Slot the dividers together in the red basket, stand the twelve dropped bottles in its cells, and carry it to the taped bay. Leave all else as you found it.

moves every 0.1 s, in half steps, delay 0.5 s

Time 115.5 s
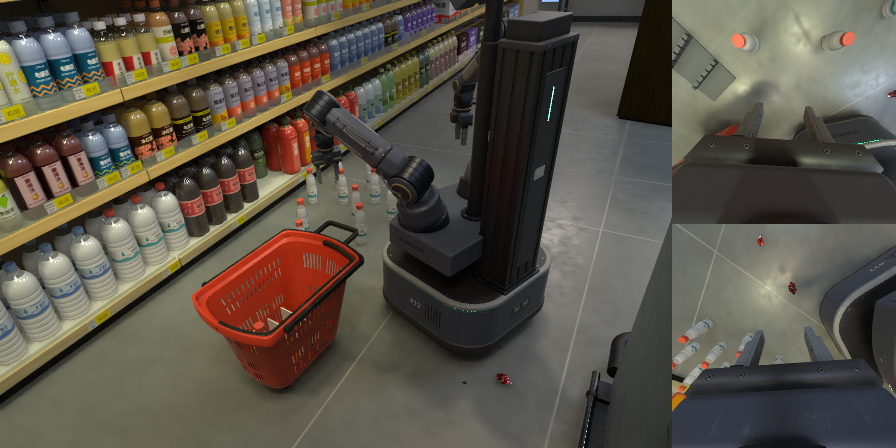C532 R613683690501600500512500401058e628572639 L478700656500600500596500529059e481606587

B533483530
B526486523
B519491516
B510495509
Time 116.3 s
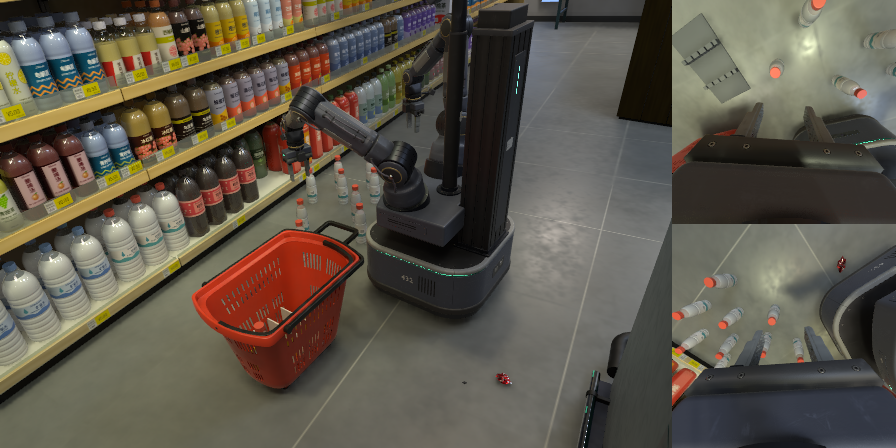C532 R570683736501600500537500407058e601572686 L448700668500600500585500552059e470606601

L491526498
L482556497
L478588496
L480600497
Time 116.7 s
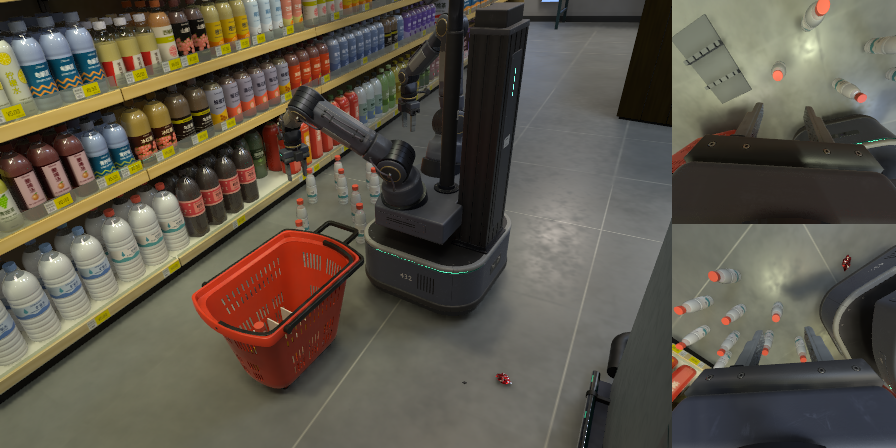C532 R567683738500600500539500408058e599572689 L446700668500600500584500554059e469606602

L485610496
L492614497e472570527
L498612499e475572526
L501610498e479574527
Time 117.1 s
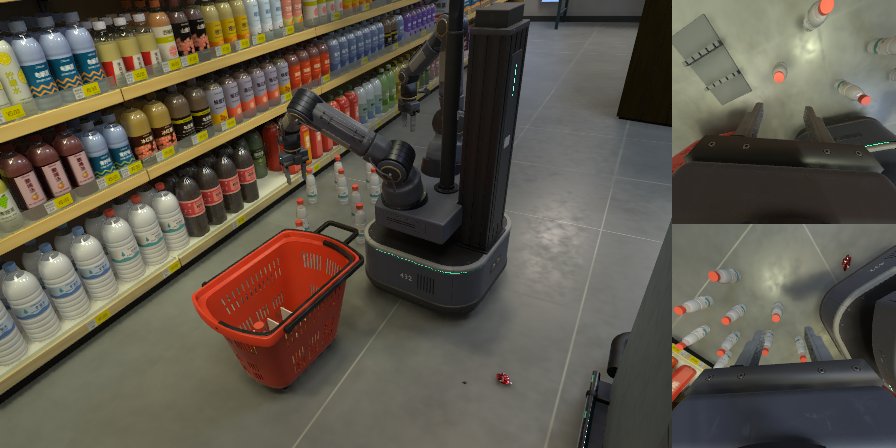C532 R567683738500600500539500408058e599572689 L444706668501600500584500554059e467609603

L500600500e485570526
L500586500499500502466e490562523
L500562500
L501544498
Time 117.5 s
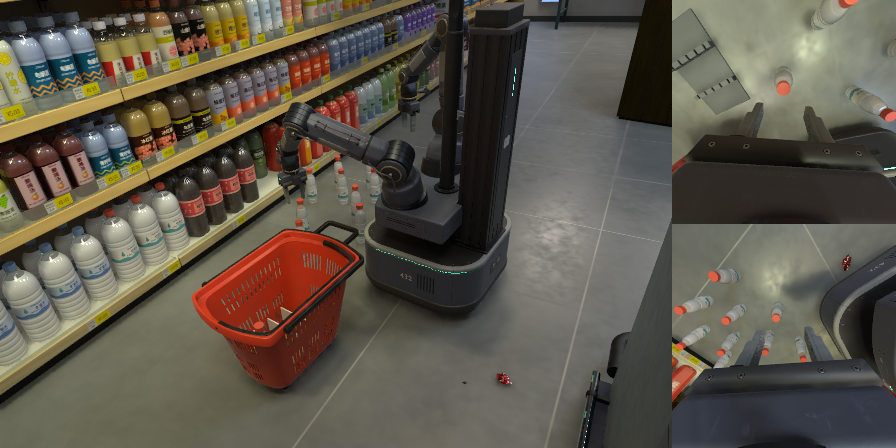C532 R567683738500600500539500408058e599572689 L441728667501600500584499554059e461622609

L500520500502500501500
hold
L500498500
hold
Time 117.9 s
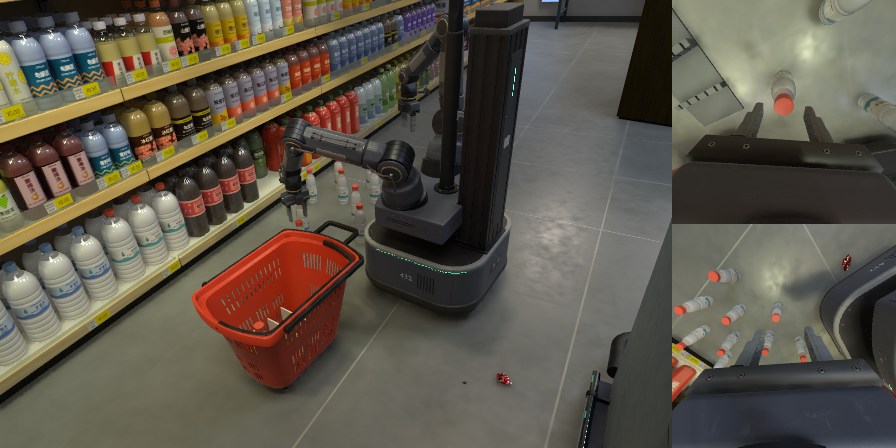C532 R567683738500600500539500408058e599573689 L441749667501600500584500554059e458636614

hold
L500498500500500500494
hold
hold
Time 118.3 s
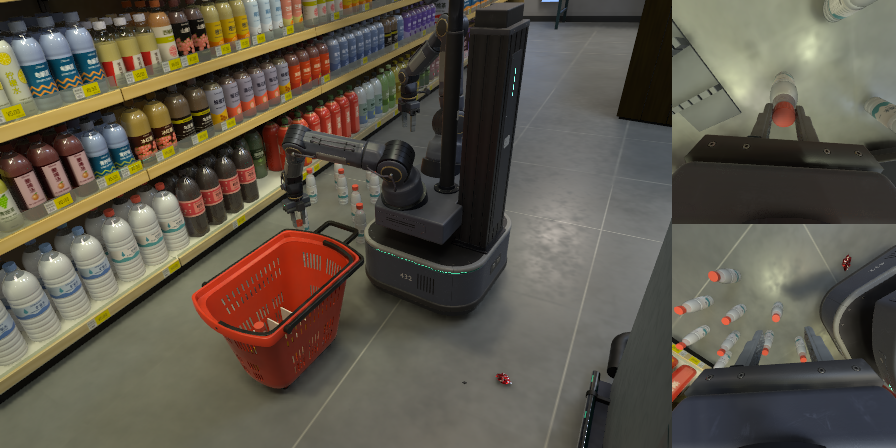C532 R567683738500600500539500408058e599573689 L441756667500600500584500554031e457641615

L500472500
L500444500500498500500
L498412499500486500500
L500394493500472500500
L500384487500464500500
L501384483500462500500e524422463
L501388473500462500500
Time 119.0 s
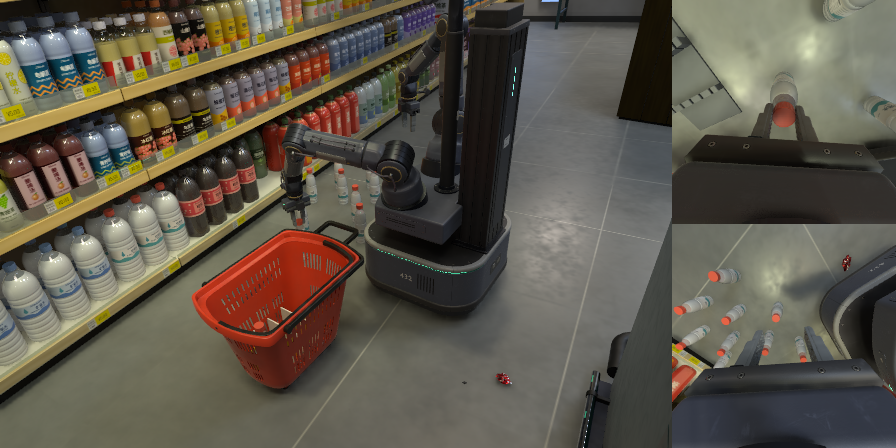C532 R567683738501600500539500408058e599573689 L441752667500600500584500554030e458639615

L498388466500460500500
L499390459500460500500
L500392454500462500500
L500398447500462500500
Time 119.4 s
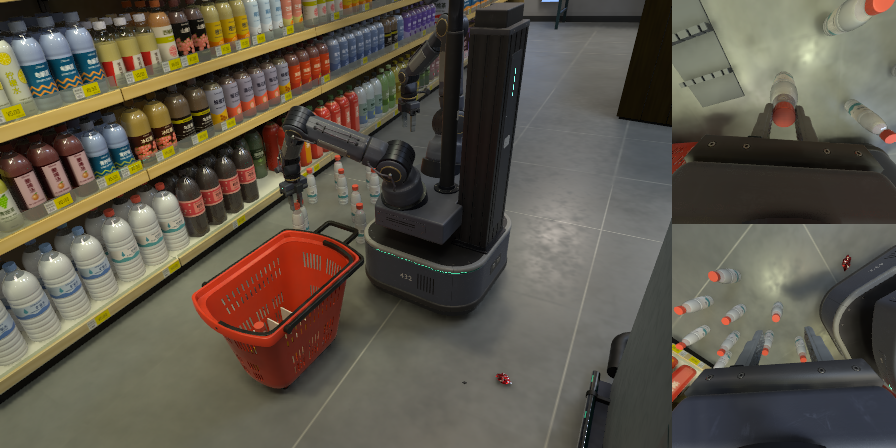C532 R567683738501600500539500408058e599573689 L441731665500600500572500569030e461624610

L501398440500460500500
L503404434498460499500
L504408430498462499500e551450443
L503412424500462500500
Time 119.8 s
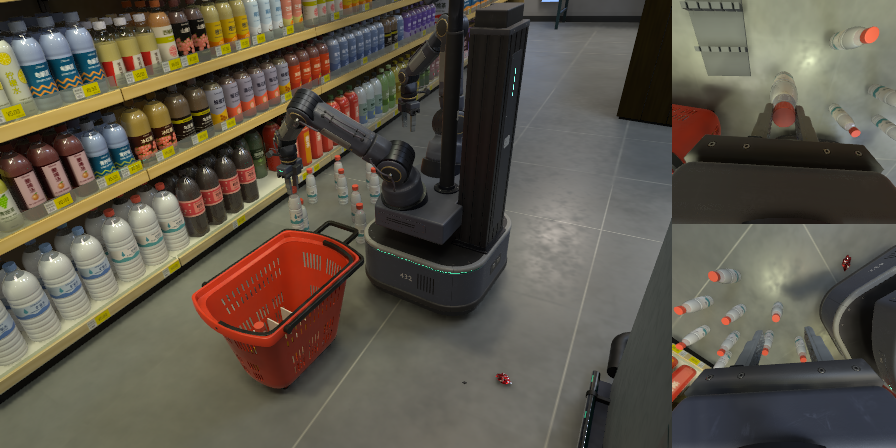C532 R567683738501600500539500408058e599573689 L441709658500600500550500587030e468608601

L504418420500462500500
L504424415500460500500
L505428411500460500500
L505434405500460500500
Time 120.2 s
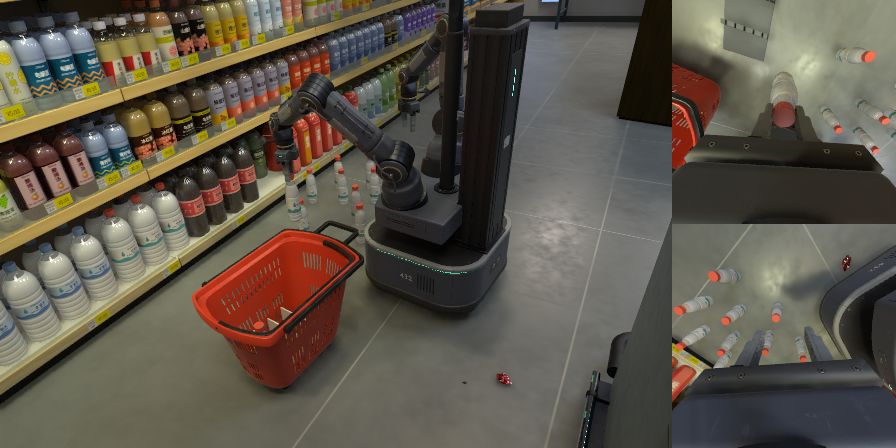C532 R567683738501600500539500408058e599573689 L441689646500600500524500597030e478594590

L506440404498462499500
L507446399498462499500
L508452398500462500500
L507456392500460500500
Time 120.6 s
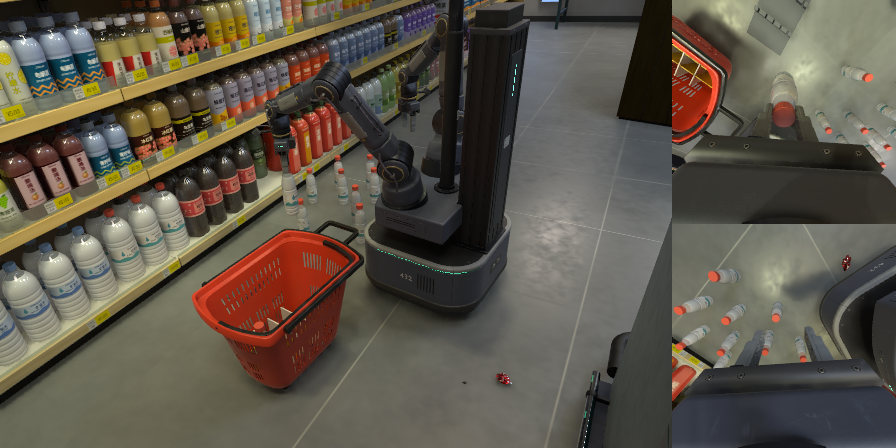C532 R567683738501600500539500408058e598572689 L442673629500600500496500600030e491585579

L509464393500462500500
L508470390497462500500
L508474385499462502500
L507480389500462500500
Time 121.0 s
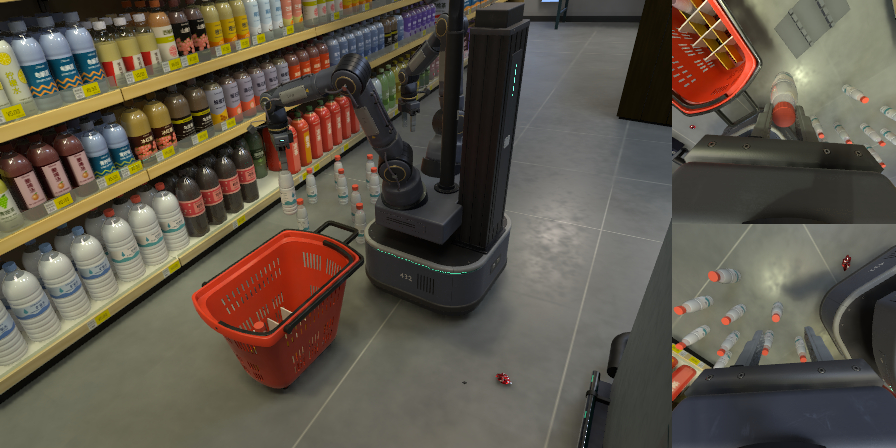C532 R567683738501600500539500408058e598572689 L443661608500600500468500595030e505579571

L508484388500462500500
L508488385498462499500
L505494388497462500500
L503500384497460500500
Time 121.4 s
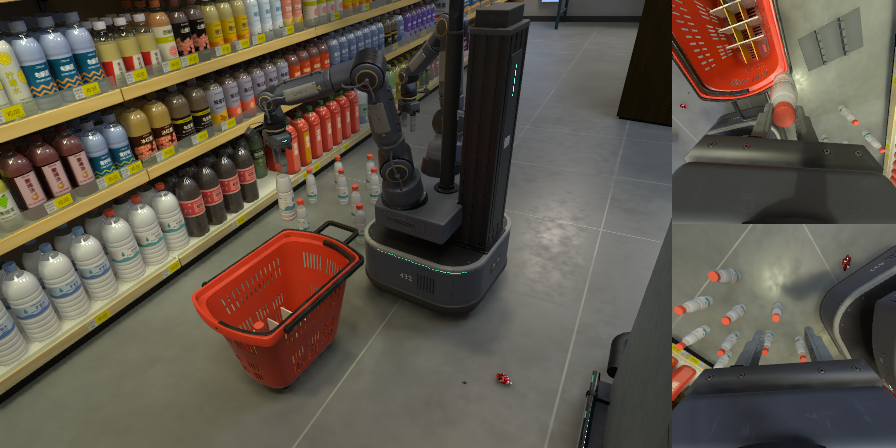C532 R567683738501600500539500408058e598572689 L444654586500600500443500582030e517576568

L502502386500462500500
L501506387500462500500
L500508384500462500500
L496512386499462502500
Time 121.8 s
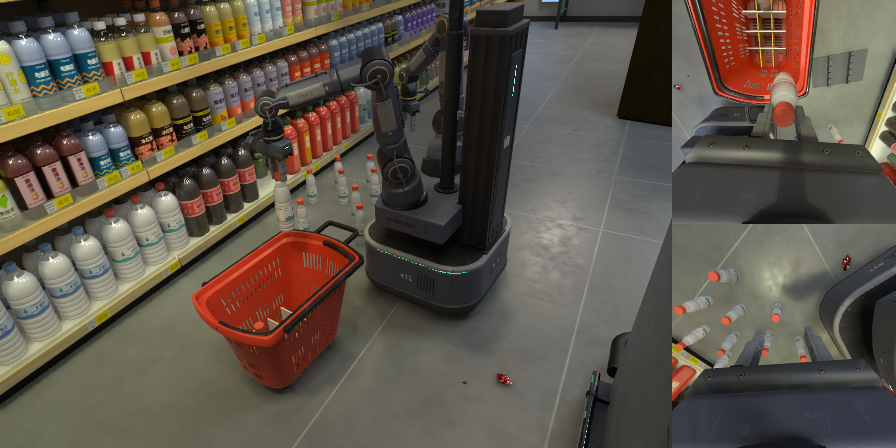C532 R567683738501600500539500408058e598572689 L446652563500600500423500564030e521575568

L494514387499460502500
L490516391499460502500
L488516395498462499500
L482516395498462499500e441550455
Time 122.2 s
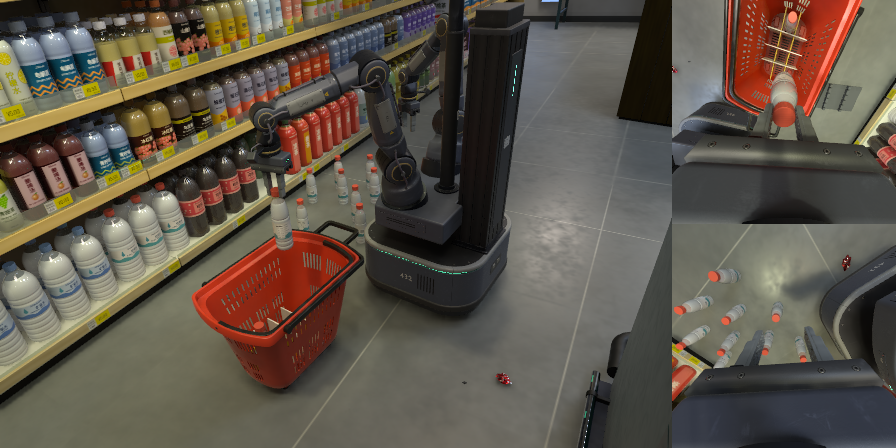C532 R567683738501600500539500408058e598572689 L446653539500600500408500540030e517576568

L480516401499462502500
L481512423499468502500
L484506445499478502500
L492502471500488500500
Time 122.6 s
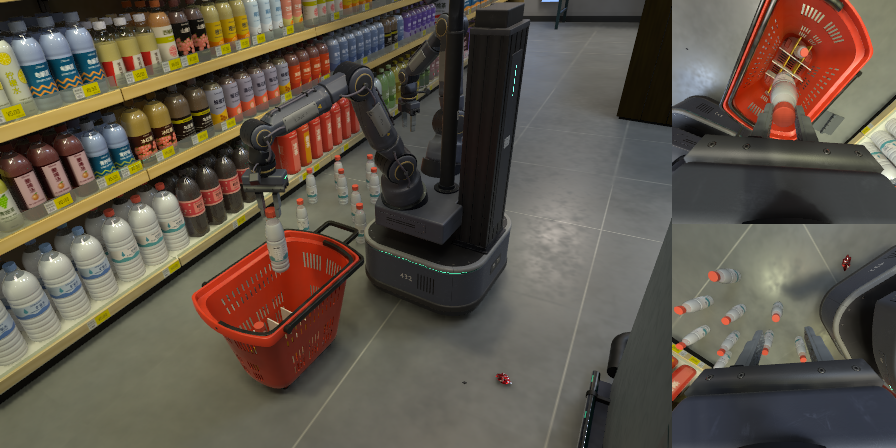C532 R567683738500600500539500408058e598572689 L444657516500600501401500513030e506581564

hold
hold
hold
hold
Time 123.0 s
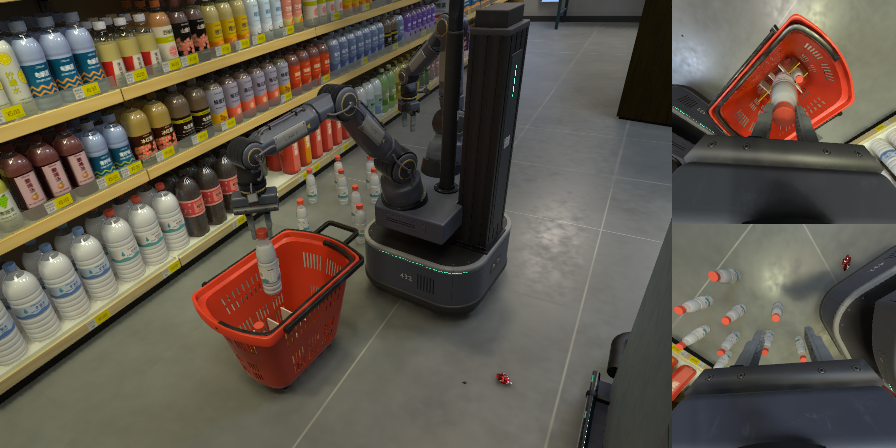C532 R567683738501600501539500408058e598572689 L440660499500600500400500490030e494592554

hold
L500494500
L502494501
L502494501
hold
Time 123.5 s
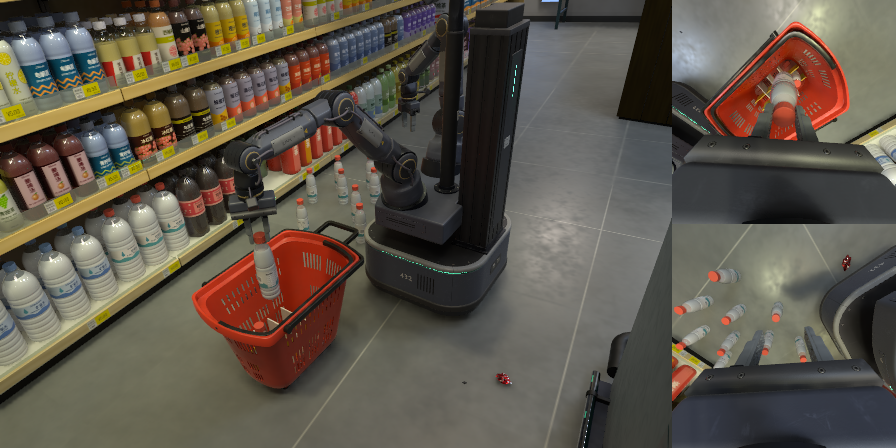C532 R567683738501600501539500408058e598572689 L439661495500600500401501485030e492595552

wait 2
L497524500
L494556498
L491588498
L492600497
L496612499
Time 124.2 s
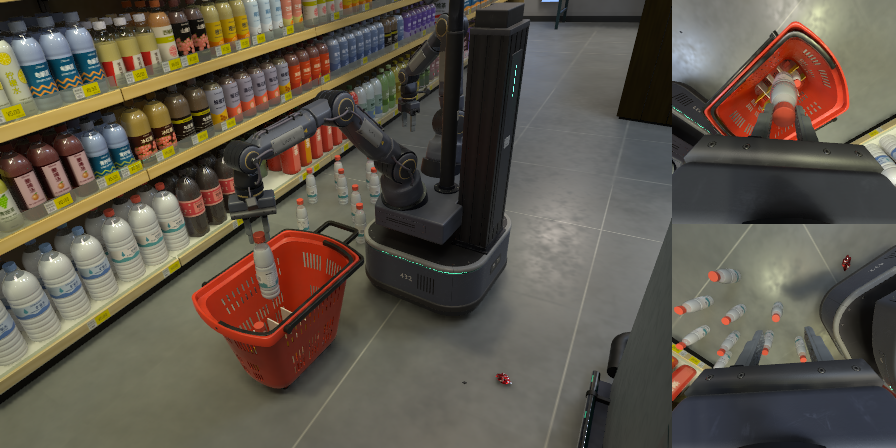C532 R567683738501600501539500408058e598572689 L439661495500600500401501485030e492595552

L500614500
L502612501
L500612500
L500612500
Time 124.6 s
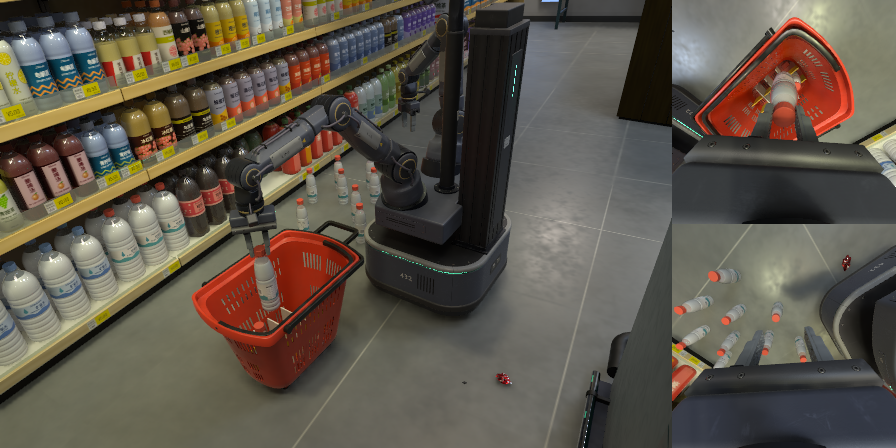C532 R567683738501600501539500408058e598572689 L437674495500600501401501485030e490598551

L503604500
L503590500
L500574500499500502500
L500572500
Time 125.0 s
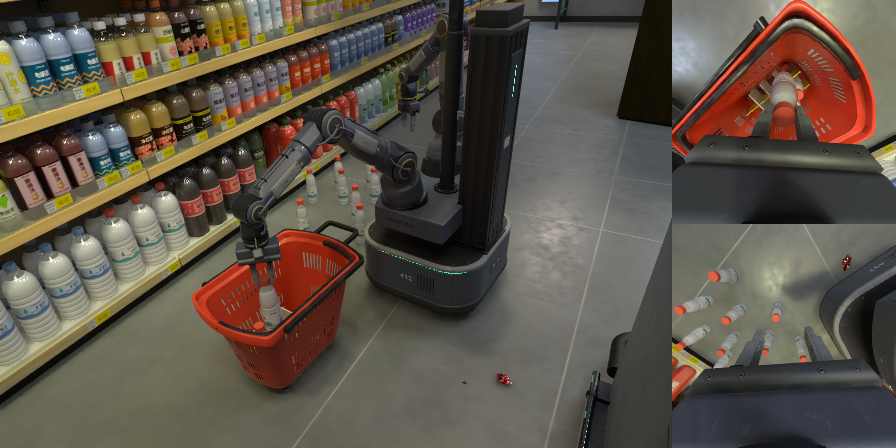C532 R567683738501600501539500408058e598572689 L437699495500600501401501485030e485605548

L502578501
L502588501
L500582500
L500558500
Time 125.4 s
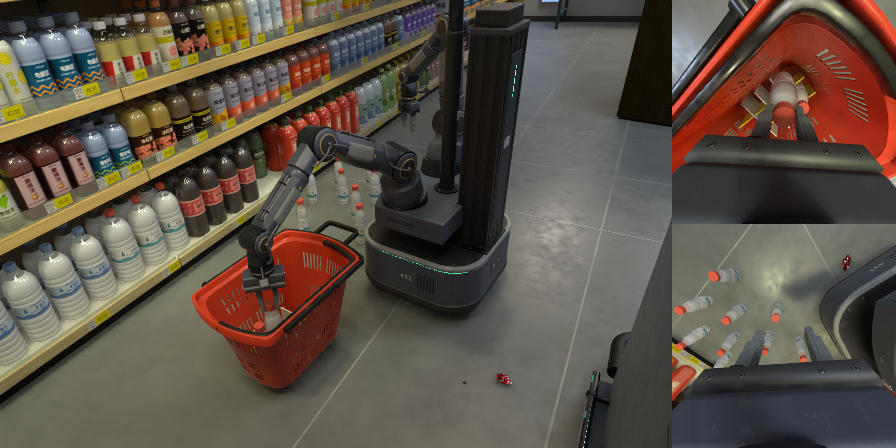C532 R567683738501600501539500408058e598572689 L437720495500600501401501485030e479616544

L500536500500500500512
L500512500
hold
hold
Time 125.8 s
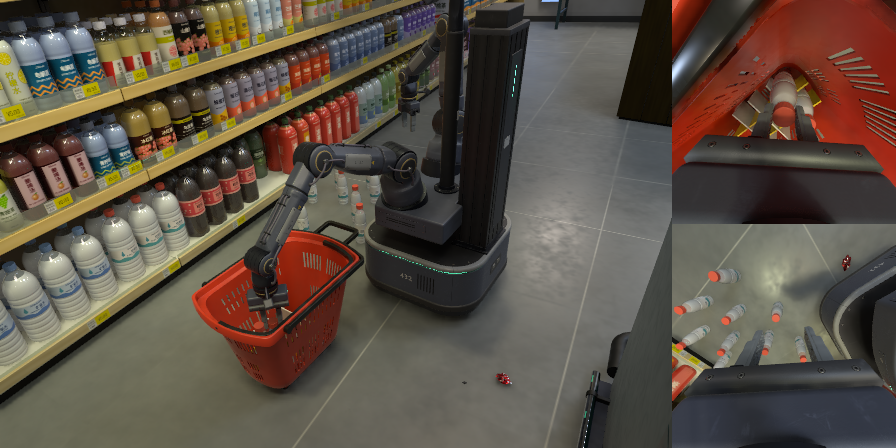C532 R567683738501600501539500408058e598572689 L437738495500600500401500485030e476626541

hold
hold
L500470500
L502440501500500500516
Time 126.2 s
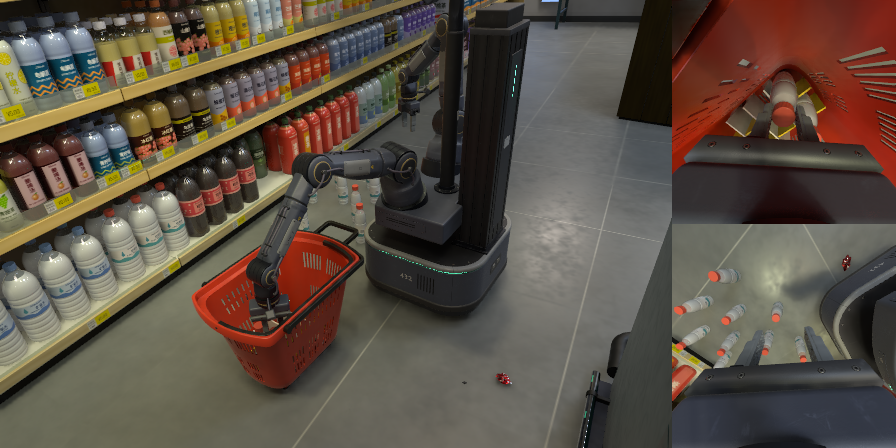C532 R567683738501600501539500408058e598572689 L437745495500600500401500485040e474633539

L500414513
L502406530
L501410554500504500500
L501426574499508502500e523416543
L501442584499520502500
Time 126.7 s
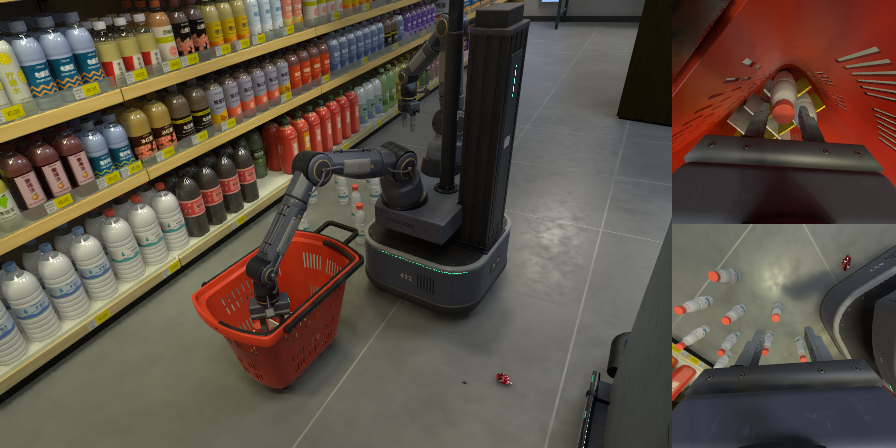C532 R567683738501600501539500408058e598572689 L437741495500600500401500485042e474632539

L502452582499530502500
L500458588499538504500
L498460594499540504500
L498462602498540503500
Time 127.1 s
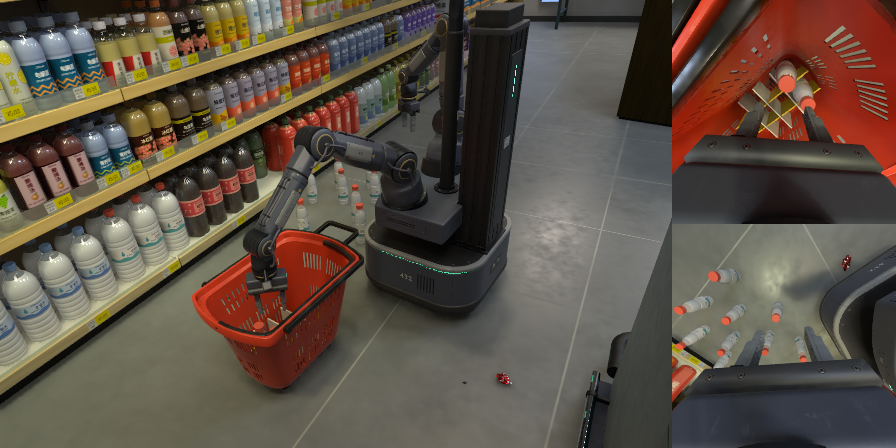C532 R567683738501600501538500408058e598572689 L437723503500600500401500487058e477617545

L498464604498536503500
L497468609498536503500
L498470612500536503500
L499474610500536503500
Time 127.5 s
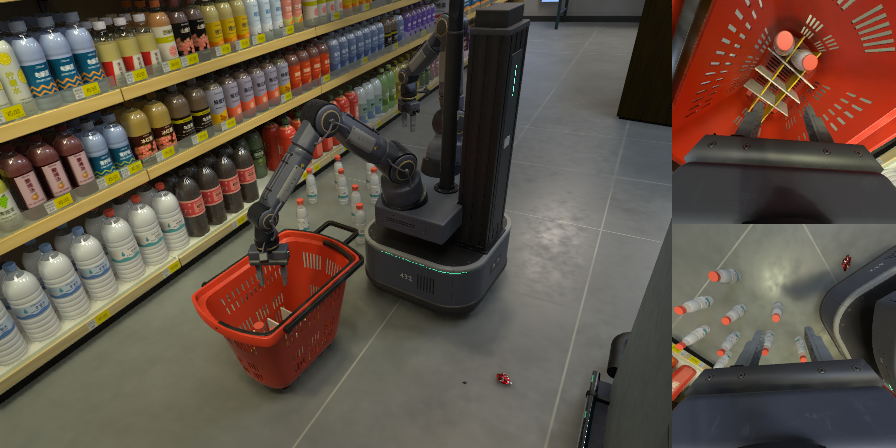C532 R567683738501600501539500408058e598572689 L437714521497600499400497509058e483602554

L497476609498536503500
L496480613498536503500
L498484612498534503500
L496486613500532503500
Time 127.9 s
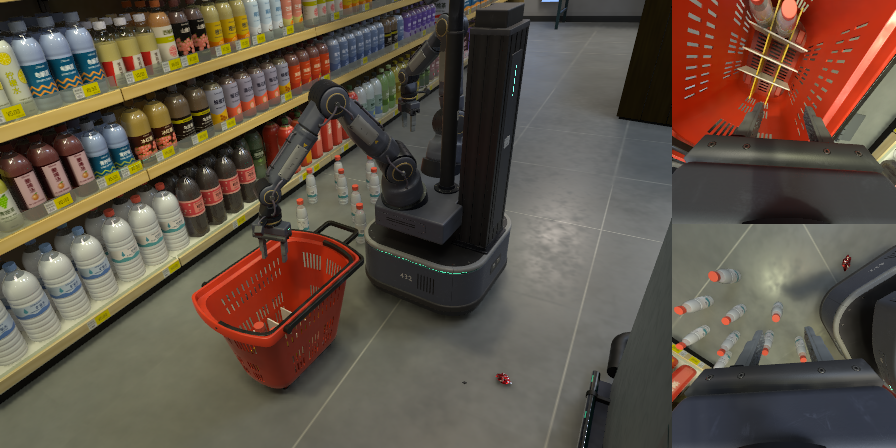C532 R567683738501600501539500408058e598572689 L436707543494600498407496535058e489592563

L495488615500532503500
L496492613499532504500
L498494612498534503500
L496498613498534503500
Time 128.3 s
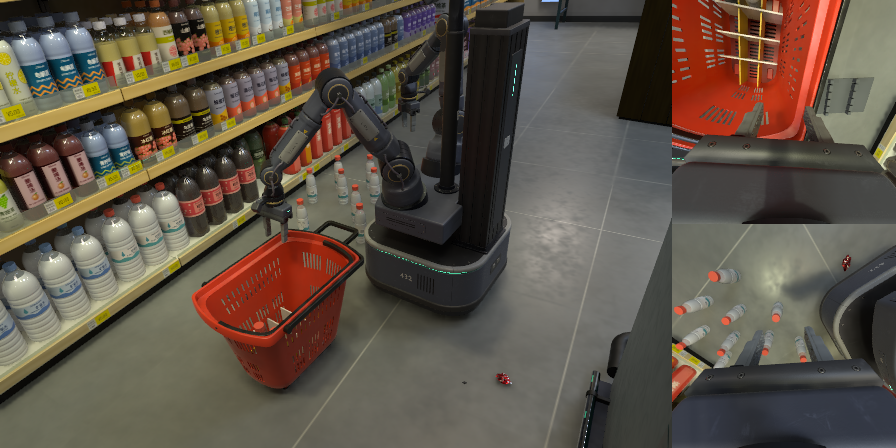C532 R567683738501600501539500408058e598572689 L436703565492600498419494558058e493587569

L495500612499532504500e478510531
L496504613500532503500
L498506612499532502500
L496510613498534503500
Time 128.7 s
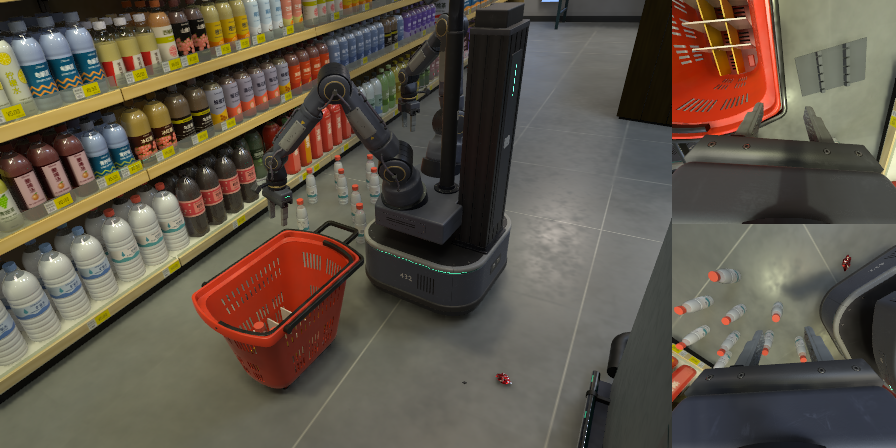C532 R567683738501600501539500408058e598572689 L435701589489599499435493575058e493585575

L496512613499534504500
L498514614499534504500
L499516610499534504500
L500520611499534504500
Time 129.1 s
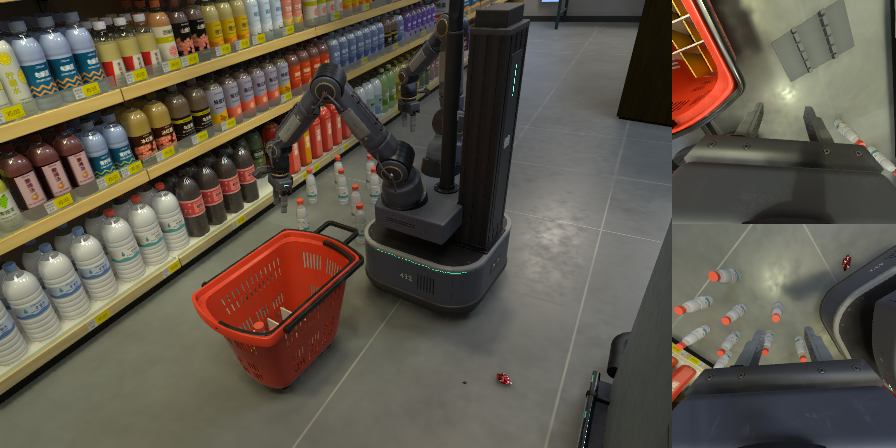C532 R567683738501600501539500408058e599572689 L434701613487599501455493589058e489586583

L502524610499534504500
L502528610498534503500
L503530611498536503500
L506530608499536504500
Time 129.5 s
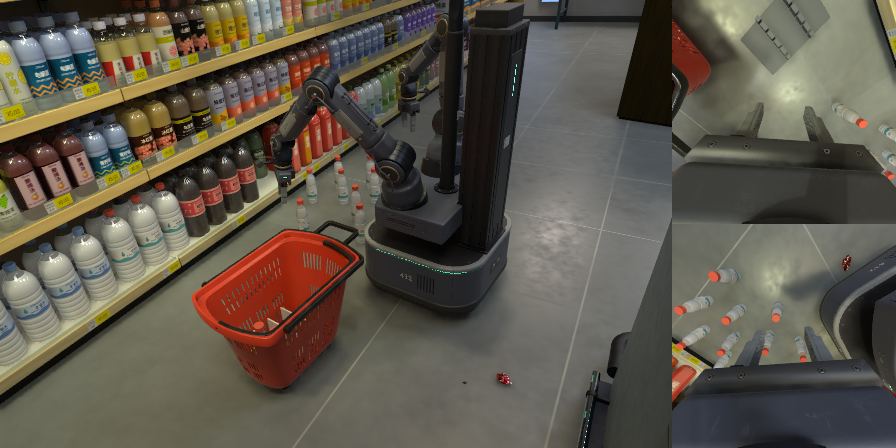C532 R567683738501600501539500408058e599572689 L433704636485599503477494597058e483590594

L508532607500534503500
L510536606499534504500e483558562
L511538604499536504500e485562562
L515540605499536504500
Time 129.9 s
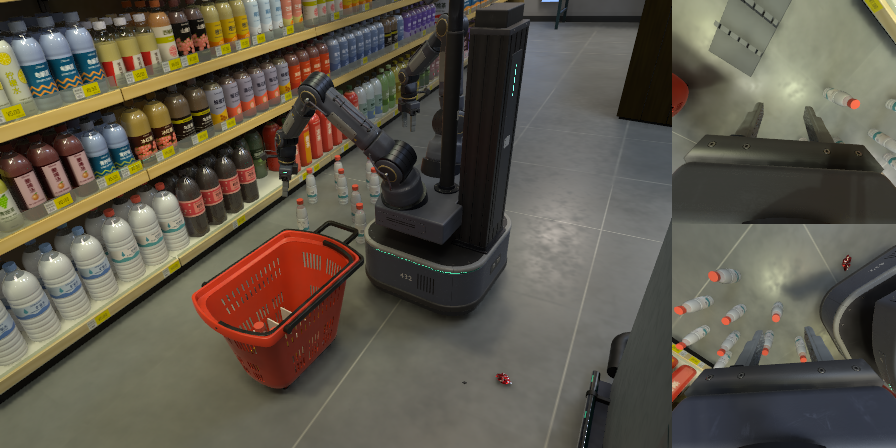C532 R567683738500600500539500408058e599572689 L434710659484599505502496600058e478598608

L517540603499536504500
L521542604499536504500
L521540597499534504500
L522534577500526503500
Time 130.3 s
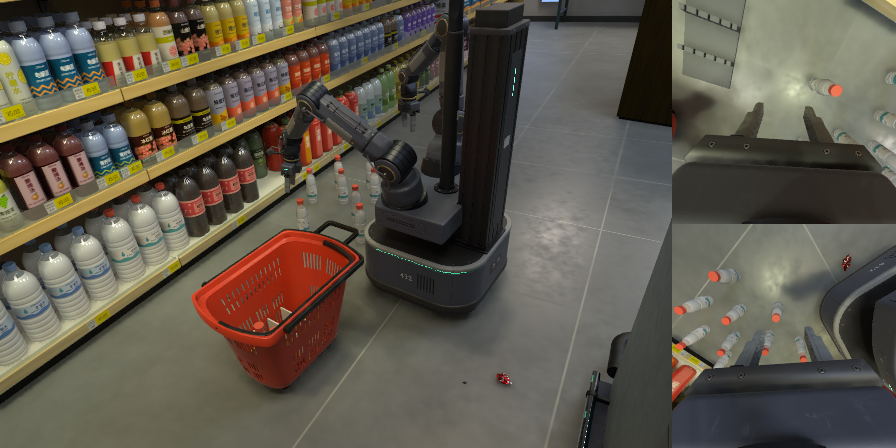C532 R567683738500600500539500408058e599573689 L435717681483598508527497596058e474608622

L519526560500518503500
L510512530502508501500
L504502511500504500500
hold
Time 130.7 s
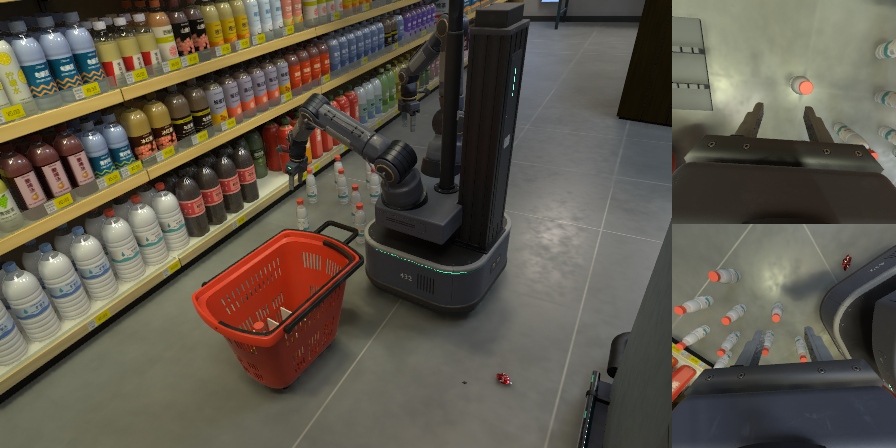C532 R567683738500600500539500408058e599573689 L439726703483598511551499586058e473622636

hold
hold
hold
L498498499
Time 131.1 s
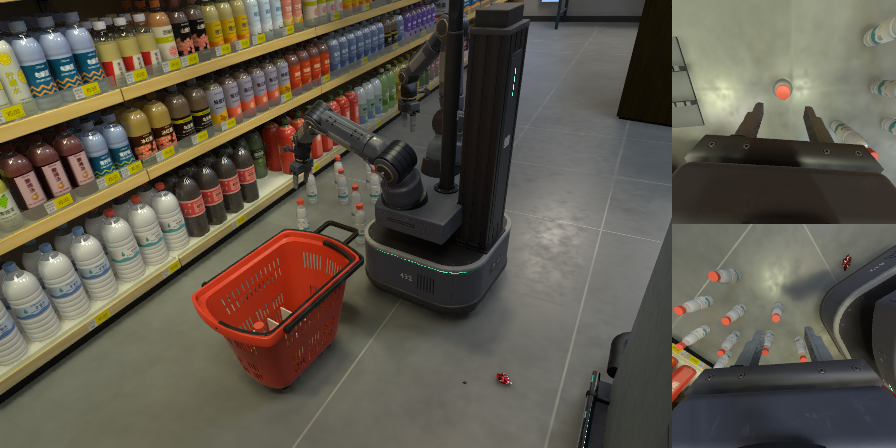C532 R567683738500600500539500408058e599573689 L442731713484598512560500580058e476631644

L497498498
hold
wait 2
L500520500
L499546502
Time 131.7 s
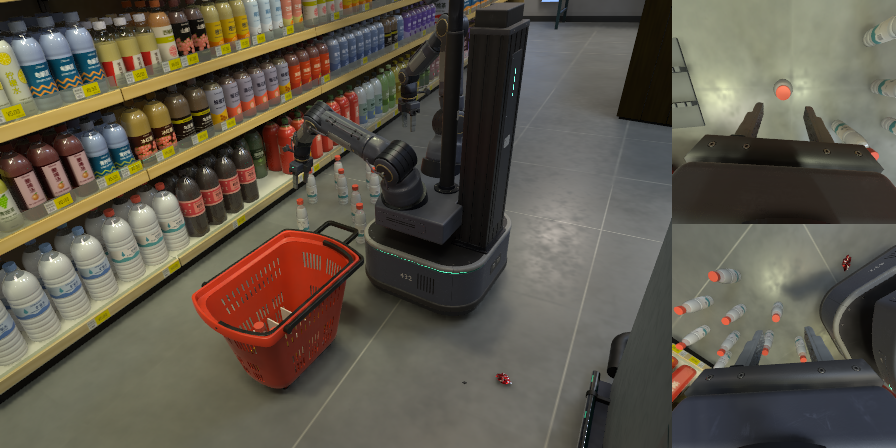C532 R567683738500600500539500408058e599573689 L442731713484598512561500579058e476632644

L493574502
L488582509
L488578509
L490560507502500501467
L491542506
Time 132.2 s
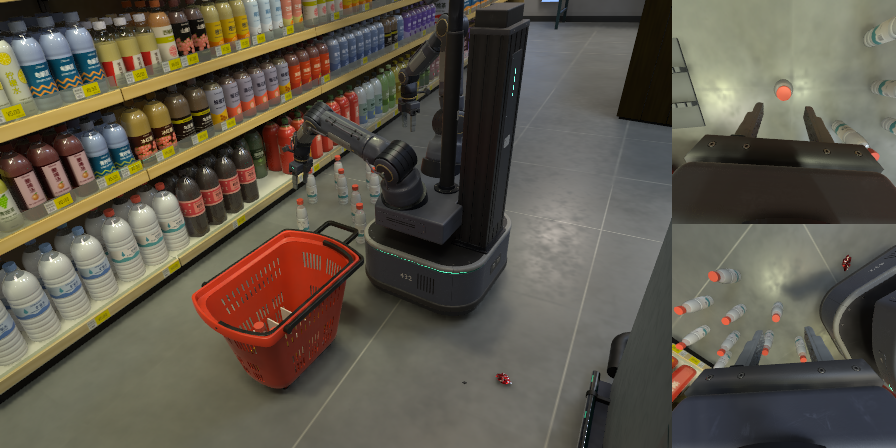C532 R567683738500600500539500408058e599573689 L442732713484598512561500579058e476633644

L495532504
L498516503
hold
hold
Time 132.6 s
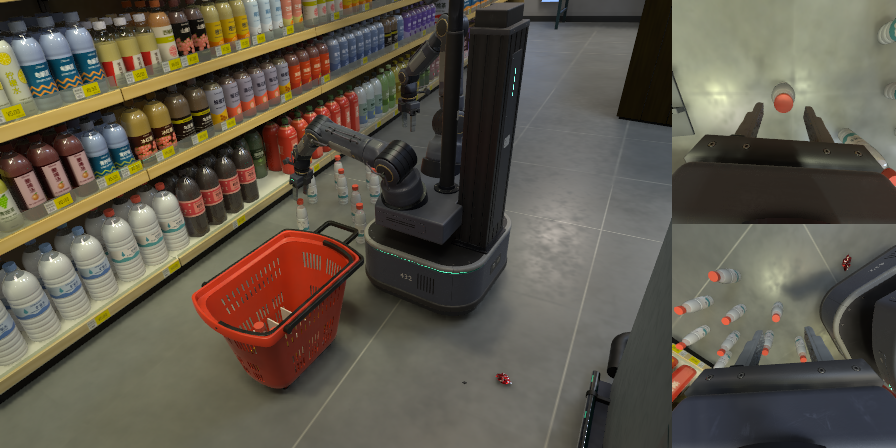C532 R567683738500600500539500408058e599573689 L440748715484598512561500579058e475647648

hold
L501500498500500500494
hold
hold
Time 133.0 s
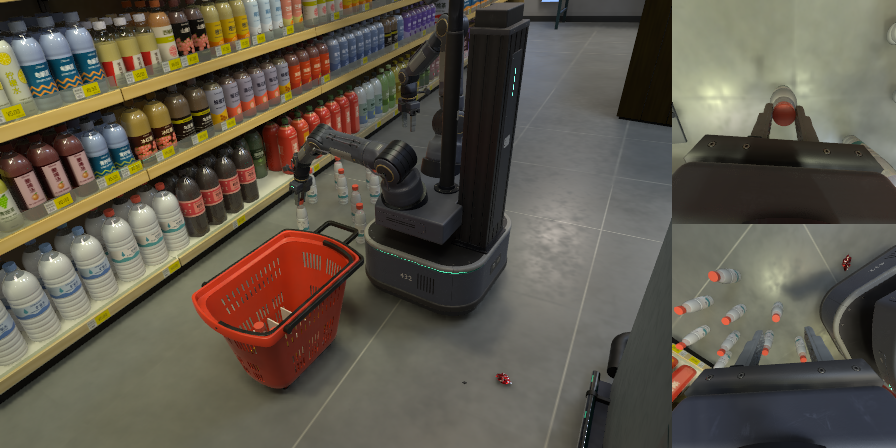C532 R567683738500600500539500408058e599573689 L438755715484598512561500579031e476654650

L504476495
L509448492500498500500
L509414484502488501500e491416478
L515396471500478500500e497398475
L513392457500472500500
L513396444500468500500
L510400435500466500500
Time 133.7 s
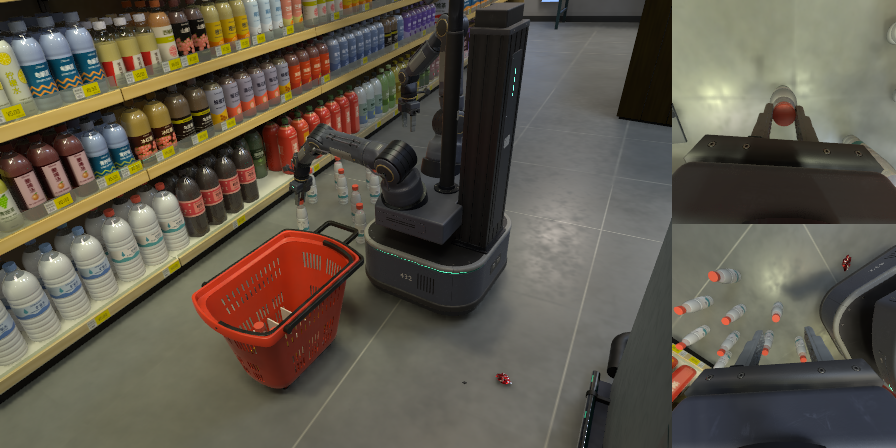C532 R567683738501600500539500408058e599573689 L439754715484598512561500579030e476652649

L509406429498468499500
L507408425498470499500
L508412423500470500500
L506412416500470500500
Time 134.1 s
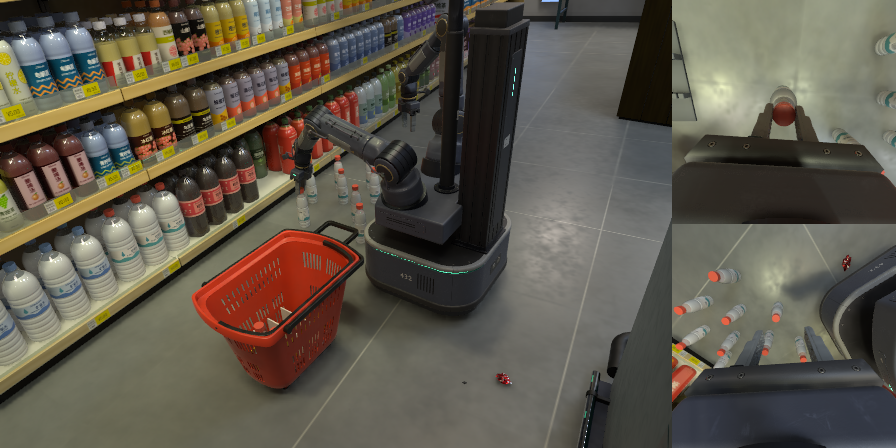C532 R567683738501600500539500408058e599572689 L441736710482598510550500587030e475632644

L509416413500472500500
L508418410500472500500
L508420410500472500500
L507424409498474499500
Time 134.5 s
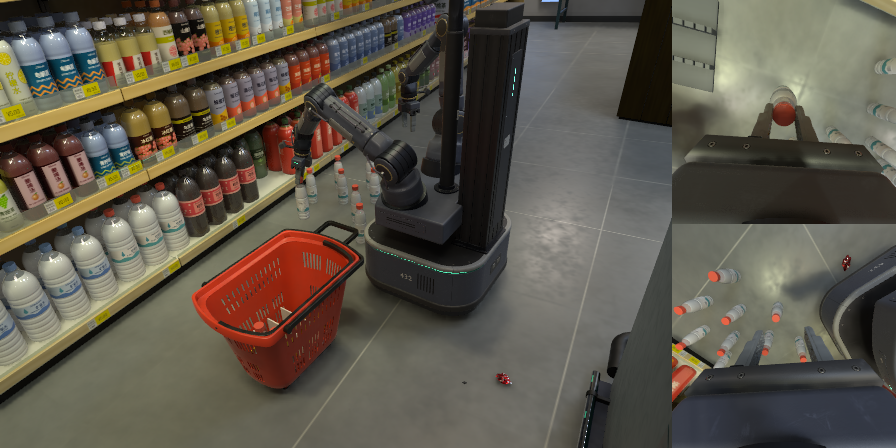C532 R567683738501600500539500408058e599572689 L443717696480598506529500596030e479612635

L505426405498474499500e529452419
L505430405500474500500
L504432402500474500500
L505436401500474500500
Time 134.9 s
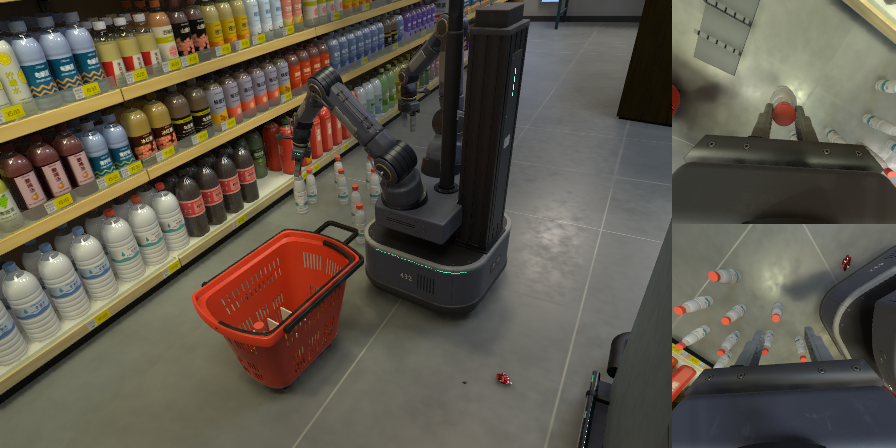C532 R567683738501600500539500408058e599572689 L445700678479598502509500600030e485595621

L504438400498472499500
L504442400498472499500
L503444397500472500500
L505448395500474500500
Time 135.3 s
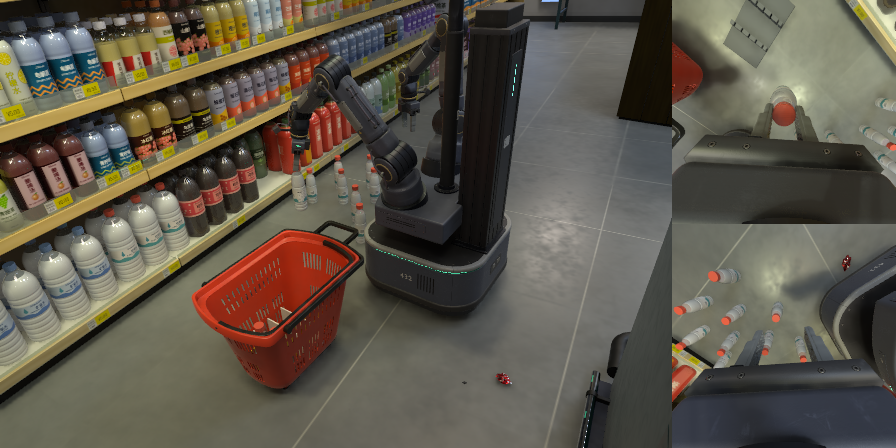C532 R567683738501600500539500408058e598572689 L446685659479598498490500600030e492585604

L505450395499474502500
L504452390497472500500
L504456390498470499500
L502462388500470500500
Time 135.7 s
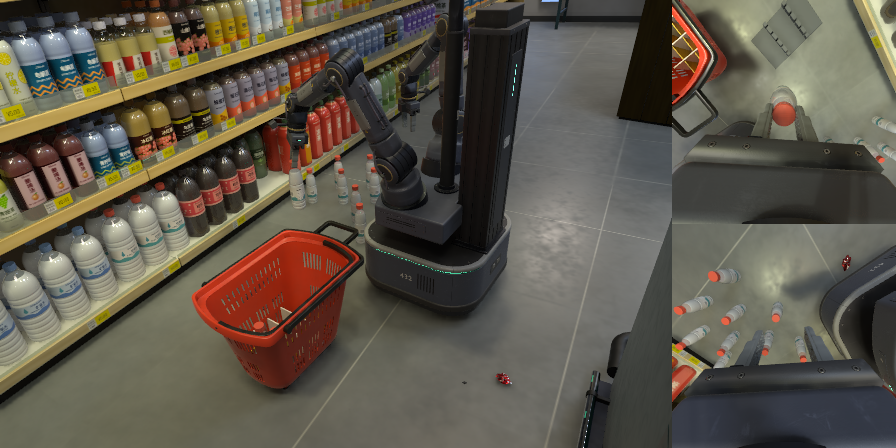C532 R567683738501600500539500408058e598572689 L447673639480598494471500596030e502578588

L501466387500470500500
L502472388500470500500
L502474386500468500500
L503480384499468502500
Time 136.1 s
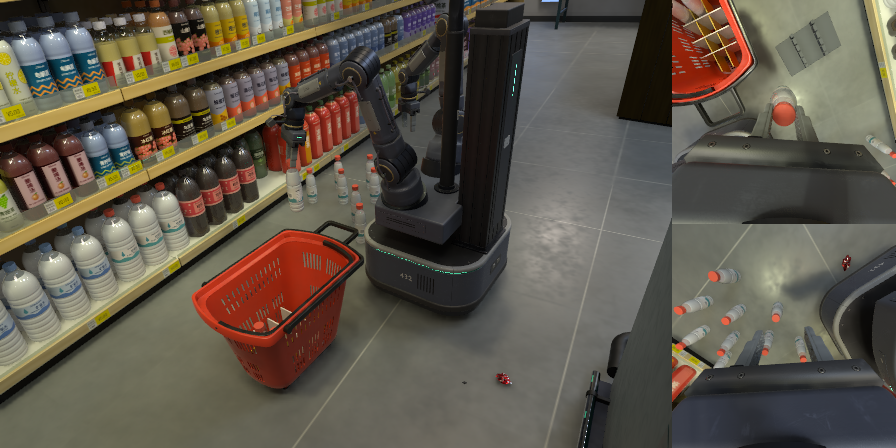C532 R567683738501600500539500408058e598572689 L448663617481598490453500588030e513576574

L502484386497468500500
L502490383498468499500
L500494384500468500500
L500500382499466502500
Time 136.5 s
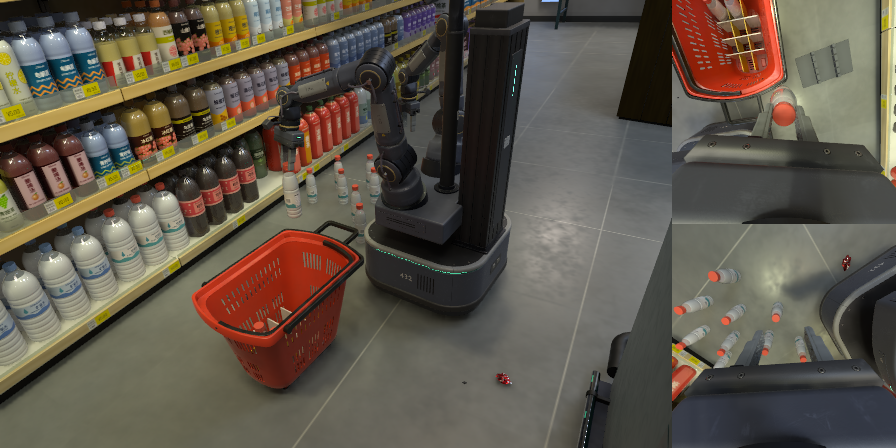C532 R567683738501600500539500408058e598572689 L448657594485598487435500576030e523576566

L500504384499466502500
L499508386500466500500
L499510386500466500500
L498512385497466500500
